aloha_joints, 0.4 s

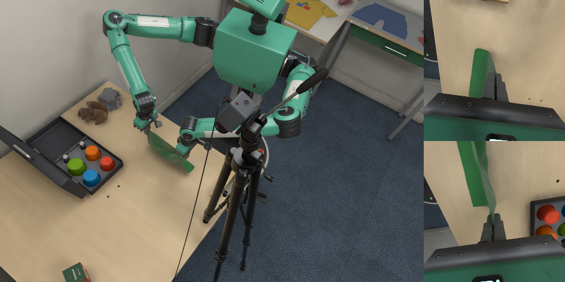R joints 106 53 -122 111 -87 69 -26, 537 -288 180, -1 0 -100, 99 -17 -1, 2. L joints 101 7 -113 86 -75 68 -25, 576 -62 197, -1 -4 -100, 99 -16 0, 2. Torso joints 621. Base. Camera 1292 260 1418, -56 -17 -81, -43 90 11
[1.770, 0.114, -1.974, 1.502, -1.316, 1.180, -0.437, 0.02, 1.857, 0.919, -2.132, 1.935, -1.520, 1.207, -0.446, 0.02, 0.621, 0.000, 0.000, 0.000]

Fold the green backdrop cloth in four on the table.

[1.699, 0.062, -1.978, 1.316, -1.317, 1.189, -0.556, 0.00, 1.799, 0.849, -2.139, 1.775, -1.497, 1.157, -0.537, 0.00, 0.621, 0.000, 0.000, 0.000]
